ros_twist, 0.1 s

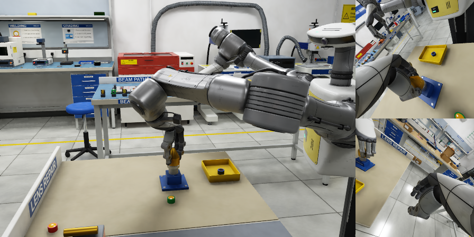R 511 -81 1012, 0 0 -100, 97 25 0, 30, tips 15 28 134, 25 74 135, 7 74 135, -11 75 131. L 571 250 907, 1 -1 -100, 30 96 -1, 30, tips 15 -28 134, 25 -75 136, 7 -74 136, -11 -67 131. Camera 396 1100 1282, 18 -94 -28, -98 -18 0

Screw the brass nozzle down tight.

right_twist: {linear: {x: 0.000, y: -0.001, z: 0.000}, angular: {x: 0.00, y: 0.00, z: 0.00}}
right_gripper: {position: 0.030}
right_thumb: {thumb_x: 0.000, thumb_y: 0.000, thumb_z: 0.000}
right_index: {index_x: 0.000, index_y: 0.000, index_z: 0.000}
right_middle: {middle_x: 0.000, middle_y: 0.000, middle_z: 0.000}
right_ring: {ring_x: 0.000, ring_y: 0.000, ring_z: 0.000}
left_twist: {linear: {x: -0.004, y: 0.000, z: -0.001}, angular: {x: -0.03, y: 0.01, z: -0.33}}
left_gripper: {position: 0.015}
left_thumb: {thumb_x: 0.000, thumb_y: 0.000, thumb_z: 0.000}
left_index: {index_x: 0.000, index_y: 0.000, index_z: 0.000}
left_middle: {middle_x: 0.000, middle_y: 0.000, middle_z: 0.000}
left_ring: {ring_x: 0.000, ring_y: 0.000, ring_z: 0.000}
